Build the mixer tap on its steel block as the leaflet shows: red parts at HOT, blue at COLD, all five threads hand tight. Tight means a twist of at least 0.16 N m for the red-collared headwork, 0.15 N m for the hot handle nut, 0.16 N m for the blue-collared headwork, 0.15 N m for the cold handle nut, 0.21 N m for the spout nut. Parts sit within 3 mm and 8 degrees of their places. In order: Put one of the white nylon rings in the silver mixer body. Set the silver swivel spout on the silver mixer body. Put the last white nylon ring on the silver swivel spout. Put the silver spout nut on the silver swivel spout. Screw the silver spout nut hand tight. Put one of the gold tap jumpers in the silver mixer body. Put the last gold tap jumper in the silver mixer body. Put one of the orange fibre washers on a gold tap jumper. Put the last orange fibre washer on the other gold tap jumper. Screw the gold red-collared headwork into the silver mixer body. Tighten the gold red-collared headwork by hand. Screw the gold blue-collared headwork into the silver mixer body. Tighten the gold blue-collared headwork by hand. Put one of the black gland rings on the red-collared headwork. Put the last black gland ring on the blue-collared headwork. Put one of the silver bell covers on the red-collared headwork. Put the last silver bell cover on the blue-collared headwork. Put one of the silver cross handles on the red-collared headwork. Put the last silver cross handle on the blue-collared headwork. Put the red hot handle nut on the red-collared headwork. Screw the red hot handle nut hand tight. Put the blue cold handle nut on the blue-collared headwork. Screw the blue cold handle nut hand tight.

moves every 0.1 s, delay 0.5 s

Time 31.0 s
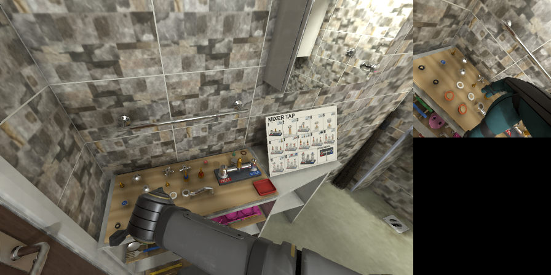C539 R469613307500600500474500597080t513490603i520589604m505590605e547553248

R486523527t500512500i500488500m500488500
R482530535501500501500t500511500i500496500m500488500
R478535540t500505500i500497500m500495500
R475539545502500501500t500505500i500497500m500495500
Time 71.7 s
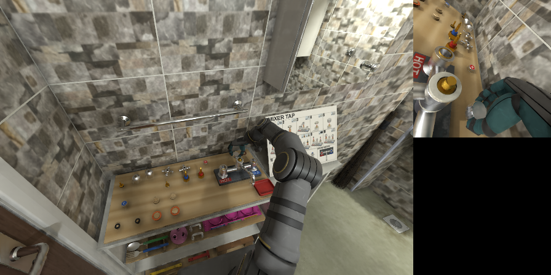C539 R539641397500600500407500537026t513519604i520558605m505558605e556575315

R501501473
R501508484499498501500
R500509493
hold
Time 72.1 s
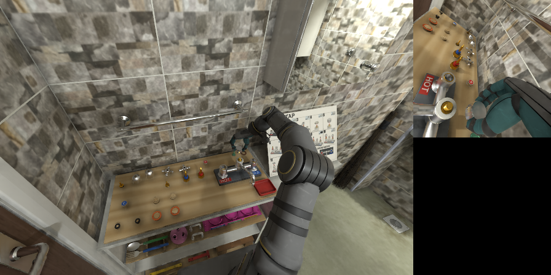C539 R540626386500600500404500528026t513519604i520558605m505558605e555567307

hold
hold
hold
R500501500
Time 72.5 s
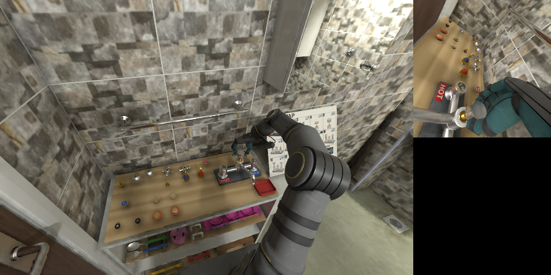C539 R540628381500600500403500526026t513519604i520558605m505558605e555563302

R501503500
R501505501
R501506501
R500506501
R500506500
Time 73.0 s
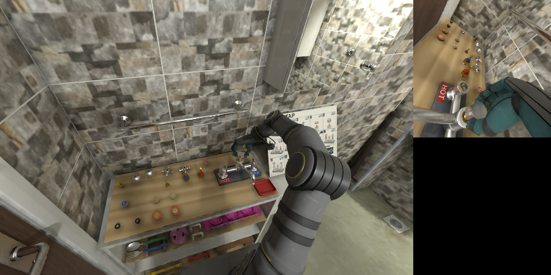C539 R540628380500600500403500525026t513519604i520558605m505558605e555563302

R500505500
hold
hold
R500501500
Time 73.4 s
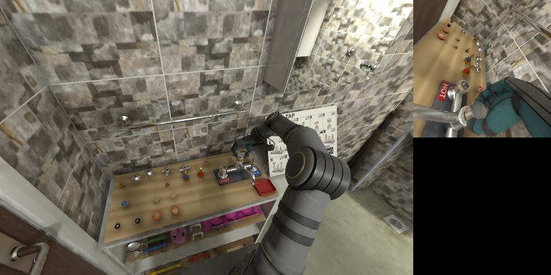C539 R540631381499600500403500525026t513519604i520558605m505558605e556564302

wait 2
R500501500500514500500
R500501500500529500500
R500500501500547500500
R500501501500559500500
R501501501500566499500
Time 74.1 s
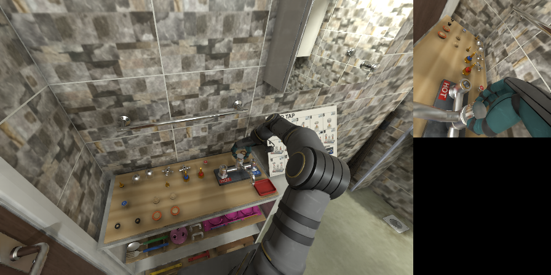C539 R540632381500600500403500525026t513519604i520558605m505558605e556564303

R501501500500565500500t500512498i500495500
R501500501501548500500
hold
hold
